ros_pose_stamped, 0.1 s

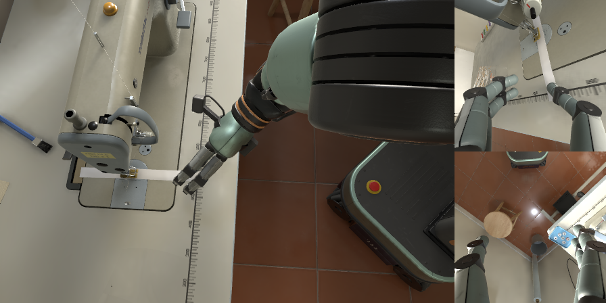R 624 3 1110, 0 0 -100, 0 100 0, 126, tips 0 -75 146, 12 74 147, -12 74 147. L 413 586 807, 11 78 -62, 38 -61 -69, 44, tips 0 35 147, 12 -26 147, -12 -26 147. Camera 229 630 1401, 28 -19 -94, -66 -75 -4
right_pose: {position: {x: 0.6240, y: 0.0034, z: 1.1100}, orientation: {x: 0.000, y: -1.000, z: 0.001, w: 0.002}}
right_gripper: {position: 0.1261}
right_thumb: {thumb_x: 0.0000, thumb_y: -0.0749, thumb_z: 0.1456}
right_index: {index_x: 0.0115, index_y: 0.0736, index_z: 0.1467}
right_middle: {middle_x: -0.0115, middle_y: 0.0736, middle_z: 0.1467}
left_pose: {position: {x: 0.4133, y: 0.5861, z: 0.8069}, orientation: {x: -0.887, y: -0.153, z: -0.135, w: 0.415}}
left_gripper: {position: 0.0443}
left_thumb: {thumb_x: 0.0000, thumb_y: 0.0350, thumb_z: 0.1468}
left_index: {index_x: 0.0115, index_y: -0.0265, index_z: 0.1468}
left_middle: {middle_x: -0.0115, middle_y: -0.0265, middle_z: 0.1468}

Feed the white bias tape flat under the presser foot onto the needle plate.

right_pose: {position: {x: 0.6232, y: 0.0028, z: 1.1110}, orientation: {x: 0.000, y: -1.000, z: 0.001, w: 0.002}}
left_pose: {position: {x: 0.3936, y: 0.5663, z: 0.8413}, orientation: {x: -0.886, y: -0.153, z: -0.135, w: 0.416}}
left_gripper: {position: 0.0529}
left_thumb: {thumb_x: 0.0000, thumb_y: 0.0390, thumb_z: 0.1458}
left_index: {index_x: 0.0115, index_y: -0.0365, index_z: 0.1468}
left_middle: {middle_x: -0.0115, middle_y: -0.0365, middle_z: 0.1468}
